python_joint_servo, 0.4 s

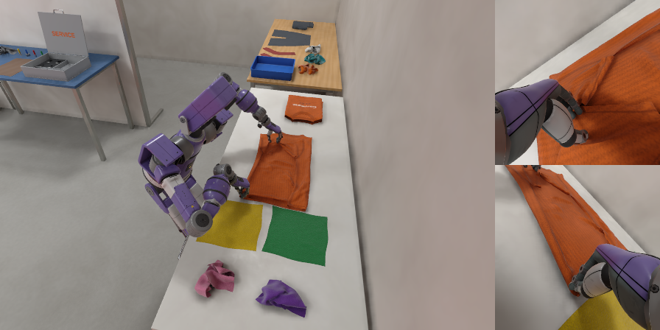R joints 92 22 -90 136 -146 83 -121, 305 79 831, -3 -3 -100, 62 79 -5, 0, tips 13 49 122, 22 46 124, 1 50 127, -13 47 122. L joints 92 128 -103 115 59 -17 45, 229 590 833, 0 0 -100, -85 -53 0, 30, tips 15 -24 124, 21 -69 125, 4 -69 125, -13 -70 122. Torso joints 371. Base. Camera 891 -806 1956, -40 64 -66, 84 54 2
right.servo_j([1.598, 0.379, -1.576, 2.368, -2.552, 1.444, -2.120])
right.gripper.move(0.000)
right.move_thumb(0.013, 0.049, 0.122)
right.move_index(0.022, 0.046, 0.124)
right.move_middle(0.001, 0.050, 0.127)
right.move_ring(-0.013, 0.047, 0.122)
left.servo_j([1.603, 2.231, -1.790, 2.001, 1.025, -0.304, 0.787])
left.gripper.move(0.030)
left.move_thumb(0.015, -0.024, 0.124)
left.move_index(0.021, -0.069, 0.125)
left.move_middle(0.004, -0.069, 0.125)
left.move_ring(-0.013, -0.070, 0.122)
torso.move(0.371)
base.move(0.000, 0.000, 0.000)

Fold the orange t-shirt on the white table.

right.servo_j([1.598, 0.379, -1.577, 2.369, -2.552, 1.445, -2.120])
right.move_thumb(0.019, 0.078, 0.105)
right.move_index(0.018, 0.027, 0.114)
right.move_middle(0.006, 0.037, 0.119)
right.move_ring(-0.013, 0.048, 0.122)
left.servo_j([1.642, 2.216, -1.824, 1.992, 0.984, -0.314, 0.810])
